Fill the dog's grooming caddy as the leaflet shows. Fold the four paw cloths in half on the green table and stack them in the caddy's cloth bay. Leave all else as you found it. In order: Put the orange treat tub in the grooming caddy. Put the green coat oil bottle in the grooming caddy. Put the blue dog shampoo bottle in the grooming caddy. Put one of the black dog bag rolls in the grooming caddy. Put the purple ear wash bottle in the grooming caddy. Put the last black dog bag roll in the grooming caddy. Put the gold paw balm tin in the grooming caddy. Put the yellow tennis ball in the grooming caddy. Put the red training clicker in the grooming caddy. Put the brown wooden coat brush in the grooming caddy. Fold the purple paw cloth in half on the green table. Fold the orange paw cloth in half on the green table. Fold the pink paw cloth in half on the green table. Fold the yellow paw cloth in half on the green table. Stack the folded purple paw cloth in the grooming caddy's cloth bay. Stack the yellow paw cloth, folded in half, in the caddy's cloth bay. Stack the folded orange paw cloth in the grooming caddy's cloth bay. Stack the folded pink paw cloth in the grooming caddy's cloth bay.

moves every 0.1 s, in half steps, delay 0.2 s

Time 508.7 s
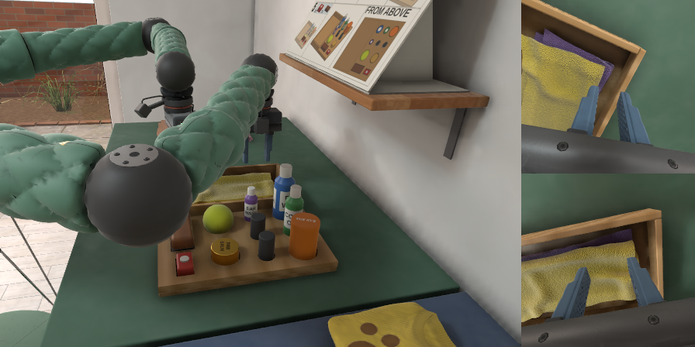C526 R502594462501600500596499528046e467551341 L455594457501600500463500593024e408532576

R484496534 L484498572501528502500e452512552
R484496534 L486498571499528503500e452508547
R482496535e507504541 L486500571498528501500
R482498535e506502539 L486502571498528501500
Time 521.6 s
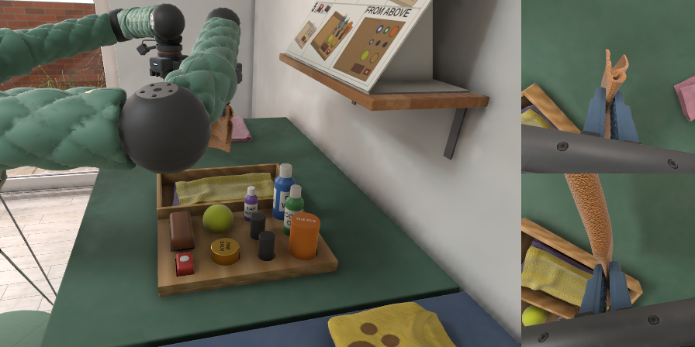C526 R480572482500600499548501587006e470538360 L441572502499600500549500587008e369527608

R536496441500476500500 L524498407500476500500e584486438
R536496441500476500500 L524498407500476500500e581488434
R536496444500474500500 L527496407499474498500e577494435
R534496445499474498500 L527496407499474498500e573492432
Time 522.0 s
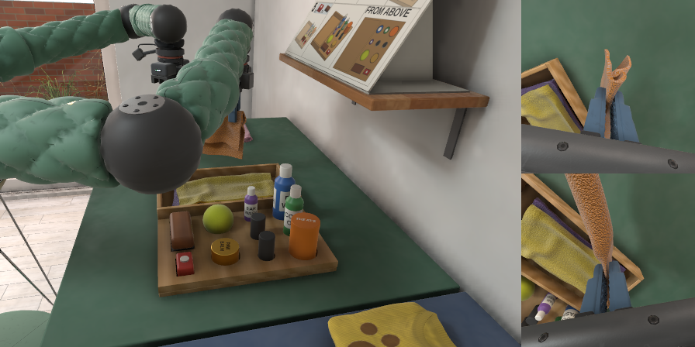C526 R489571469499600499530501595005e468540347 L447572481499600500530500595008e390521592

R532498446499476498500 L527496407499476498500e571492429
R533496444500476500500 L527496407500476500500e571492425
R531496445500476500500 L529496411500476500500e564494426
R531498447500476500500 L529498411499474498500e561496424
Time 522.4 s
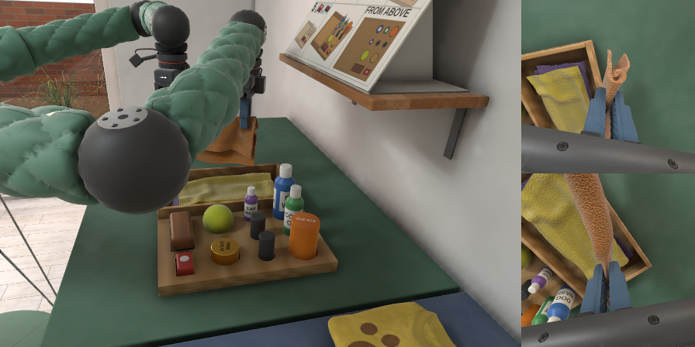C526 R496571457500600499512501599005e466540337 L453571461499600500513500599008e404518577

R529498449500476500500 L530498412499474498500e558498423
R531496447500474500500 L533496410499476498500e558498416
R529496449500476500500 L534496415499476498500e552498417
R527496452500476500500 L532498416499476498500e547500418
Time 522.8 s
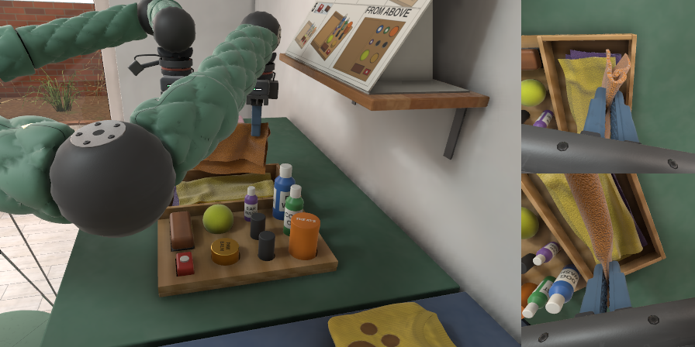C526 R502571447500600500497500600005e464541331 L458571445500600500497500600008e413515565

R524496459499480498500 L528496428499478498500
R516496469499484498500 L521496444499484498500
R509496480499488498500 L515496464499490498500
R505496490500492500500 L508498479500494500500
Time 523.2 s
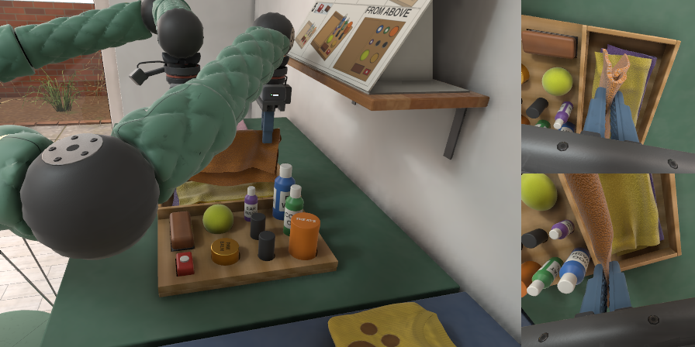C526 R508572437500600500481500598005e461542323 L465571428500600500482500598008e422513548

R502496496
L499498498500498500500
hold
L497496502
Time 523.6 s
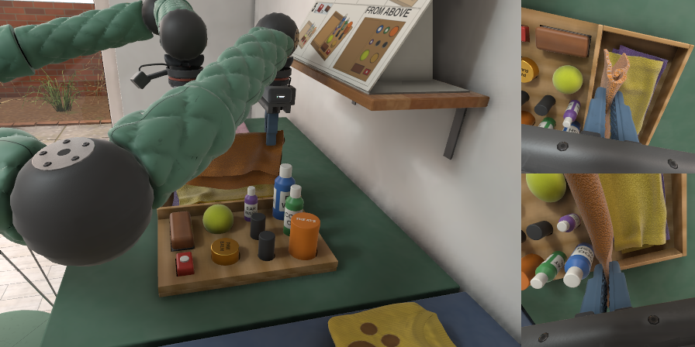C526 R509571434500600500477500597005e460542321 L467572423500600500478500598008e425513542

hold
hold
R495498503 L497496502
R494498506 L496498505
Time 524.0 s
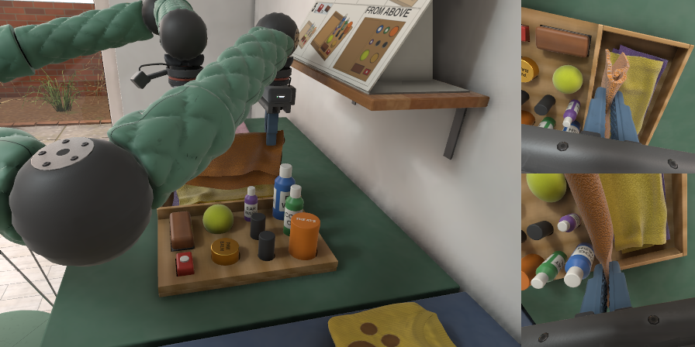C526 R509571434500600500477500597005e460542321 L467571423500600500478500598008e425513542

hold
hold
R498496501 L497496502
L497496502500498500500
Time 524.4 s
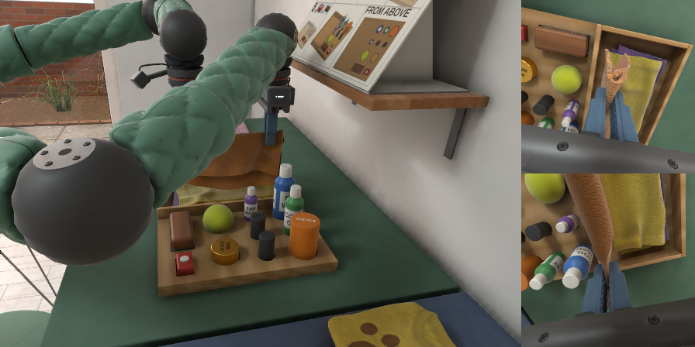C526 R509572435500600500477500597005e460542322 L467572424500600500478500598008e424513543

hold
hold
hold
hold
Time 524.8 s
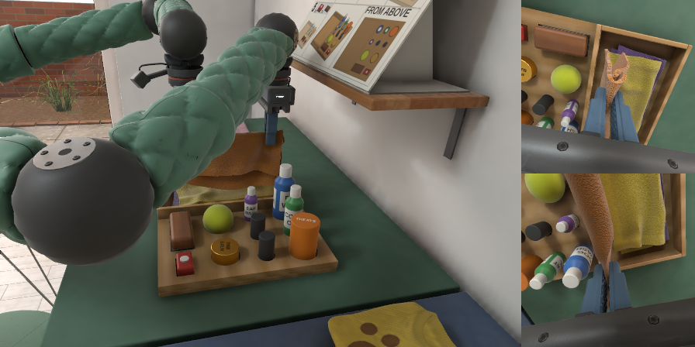C526 R509572435500600500477500597005e460542322 L467571424500600500477500597008e424513543

hold
hold
hold
hold
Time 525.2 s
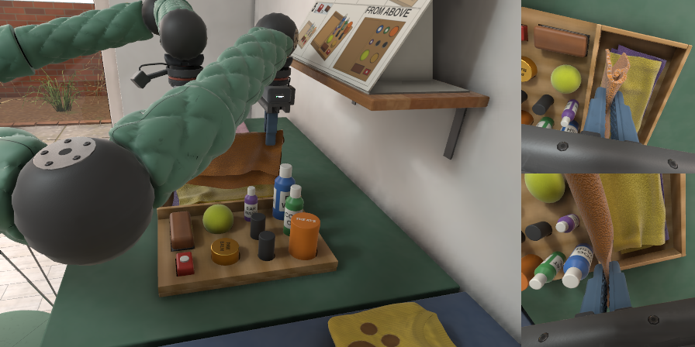C526 R509572435500600500477500597005e460542322 L467571424500600500477500597008e424513543

hold
hold
hold
hold
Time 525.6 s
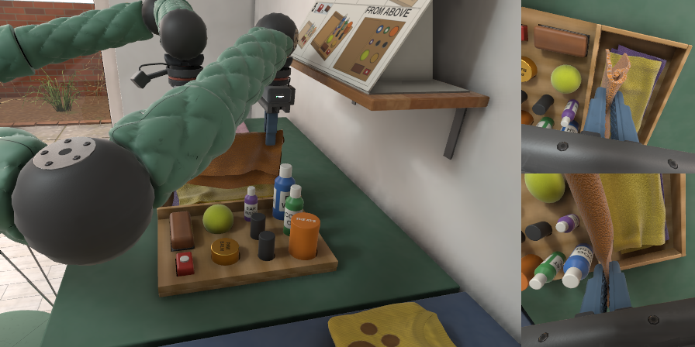C526 R509572435500600500477500597005e460542322 L467571424500600500477500597008e424513543

hold
hold
R498500501 L497500499
R498504501502498499500 L499504498499498498500
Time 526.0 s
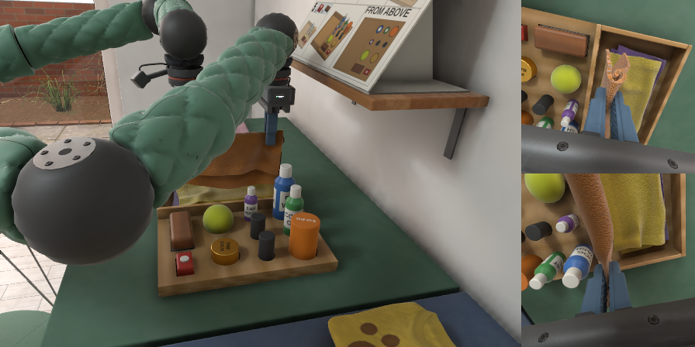C526 R509572435500600500477500597005e460542322 L467571424500600500477500597008e424513543

R500512500 L501512497499496498500
R502518496500498500500 L503520498
R504528495 L503530498500496500500
R503532498500498500500 L504534500e511526491
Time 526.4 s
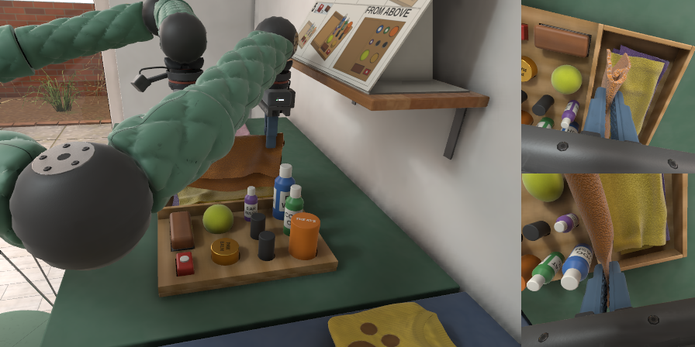C526 R509574434500600500476500597005e460543321 L467574423500600500476500597008e425515543

R500534507500496500500 L502532506e506522498
R496530517 L497528514500498500500
R493526523 L492526521
R492524524 L492524524
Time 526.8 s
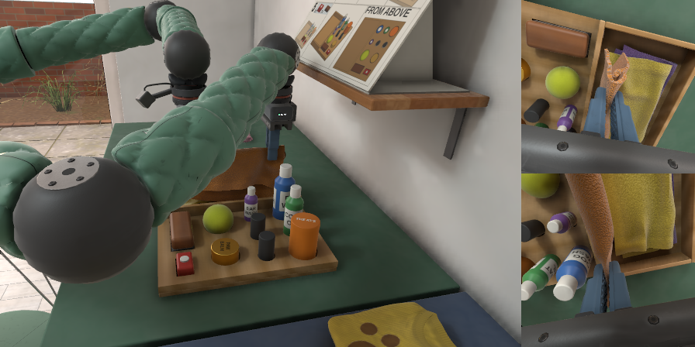C526 R510582435500600500475500597005e460547321 L468582424500600500475500597008e426518543

R492524521 L491524523
R493526519 L491526520
R491524520e507510519 L492524521
R490520525e509510525 L492520524e493520523
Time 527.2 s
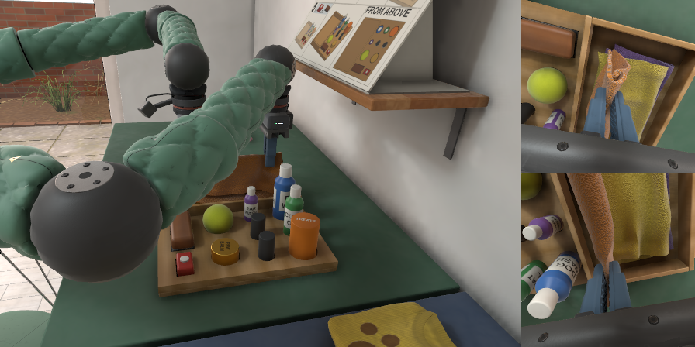C526 R509588440500600500475500597005e461550324 L467588429500600500475500597008e425521547

R489514531 L489516531e491516527
R488510534 L489512531e492512524
R489518531 L489520531e492522524
R492518529 L491516527e492520521
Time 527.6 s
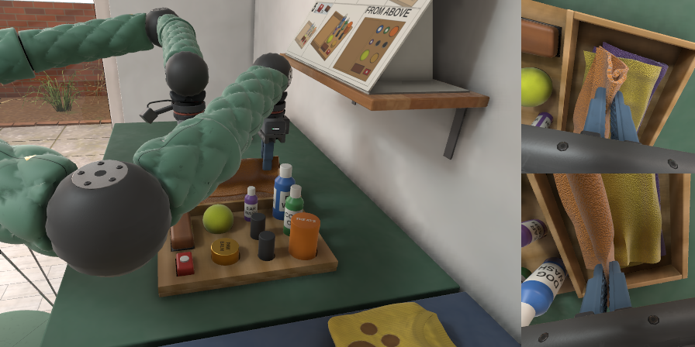C526 R508591445500600500475500597005e463550327 L466591434500600500475500597008e423523551

R491518527 L491518527e492522521
R490520525 L490520525e493522519
R490522525 L490522525e493522519
R491522523 L491524523e493522519
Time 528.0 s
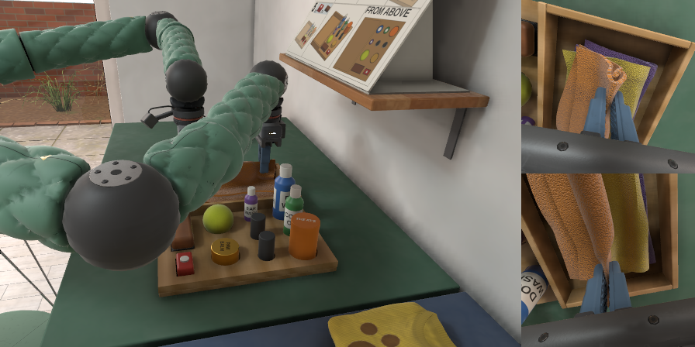C526 R506596450500600500475500597005e464552332 L464596440500600500475500597008e421525556

R491520520 L493522519
R494516513 L494516513
R496510509 L496510509
R496506505 L497506507
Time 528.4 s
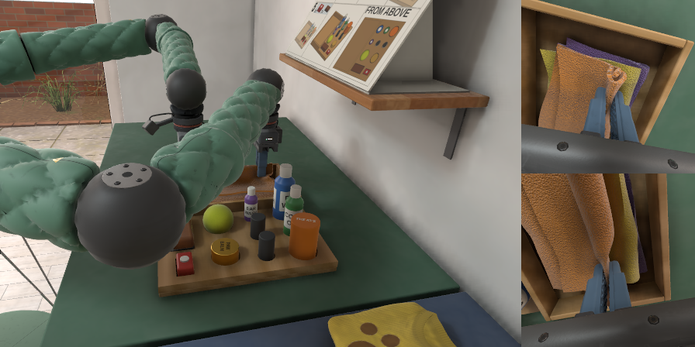C526 R505601455500600500475500597005e465555335 L463601444500600500475500597008e419528560

hold
R497498502 L497498502
hold
hold
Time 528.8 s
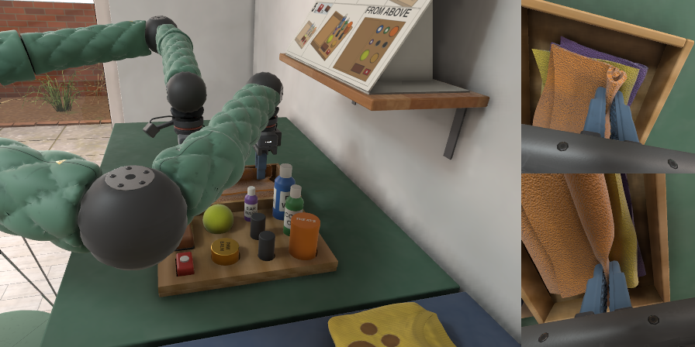C526 R505603456500600500475500597005e465556336 L463603445500600500475500597008e418529561

hold
hold
hold
L498498501
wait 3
R496496509500500500517 L497496507500500500514
R494494516500500500533 L494494513500500500530
R492492521 L493492519
R491490520499500498524 L493490519500498500532
